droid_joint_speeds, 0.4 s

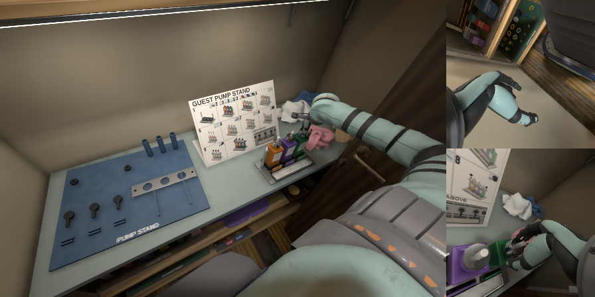R joints -8 77 2 94 65 -77 87, 369 -632 985, -1 1 -100, 56 -83 -1, 43, tips 12 11 105, 21 67 105, 5 67 106. L joints -38 8 -3 86 10 -45 1, 24 325 612, -48 23 -85, -86 5 50, 39, tips 13 -4 104, 12 -75 105, 6 -36 62. Torso joints 353. Base. Head -31 46. Camera 74 -44 1483, 57 -36 -74, -52 -85 2

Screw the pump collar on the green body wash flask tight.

[-0.13, -0.08, 0.31, -0.53, 1.43, 0.75, -3.39, 0.46, 0.000, 0.000, 0.000, -0.003, -0.001, 0.000, 0.000, 0.000, 0.000, 0.00, 0.00, 0.00, -0.01, 0.00, 0.00, 0.00, 0.51, 0.000, 0.000, 0.000, 0.000, 0.000, 0.000, 0.000, 0.000, 0.000, 0.001, 0.000, 0.000, 0.000, 0.00, 0.00]
